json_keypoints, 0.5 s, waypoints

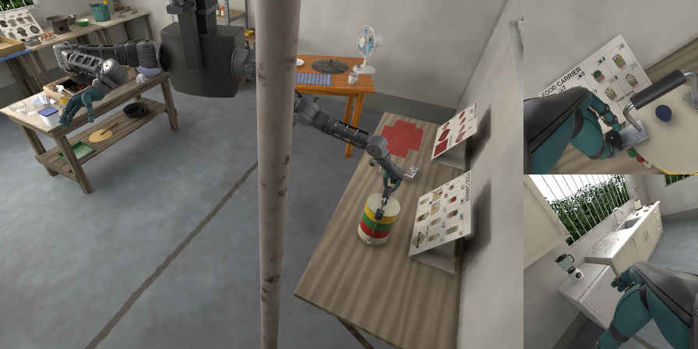R 504 -286 648, 81 17 -55, 13 -98 -12, 96, tips 15 -12 123, 21 106 124, 4 106 125, -13 107 122. L 119 900 237, 1 1 -100, -18 -98 -1, 6, tips 3 -31 125, 26 -58 126, 7 -45 70, -10 -42 62. Base. Camera 1248 593 1219, -72 -19 -66, -25 97 -1
{"right": {"points": [405.9, -307.4, 714.5, 496.2, -229.4, 655.0, 510.9, -343.6, 640.7], "thumb": [15.0, -12.0, 123.1], "index": [21.1, 105.7, 124.2], "middle": [4.0, 106.2, 125.3], "ring": [-12.5, 106.7, 121.6]}, "left": {"points": [118.2, 898.5, 357.0, 117.0, 887.0, 236.9, 121.7, 912.1, 237.2], "thumb": [2.9, -30.6, 124.7], "index": [26.5, -57.6, 126.0], "middle": [7.1, -44.5, 69.9], "ring": [-10.0, -42.2, 61.8]}, "base": [0.0, 0.0, 0.000]}

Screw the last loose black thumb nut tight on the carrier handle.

{"right": {"points": [405.8, -307.4, 714.1, 496.1, -229.4, 654.7, 510.7, -343.6, 640.4]}, "left": {"points": [117.9, 898.9, 355.6, 116.1, 883.9, 235.4, 122.4, 916.3, 235.8], "thumb": [3.4, -24.8, 124.8], "index": [26.6, -64.4, 126.0], "middle": [7.0, -44.6, 69.1], "ring": [-10.0, -42.1, 61.9]}, "base": [-0.2, -0.3, 0.000]}
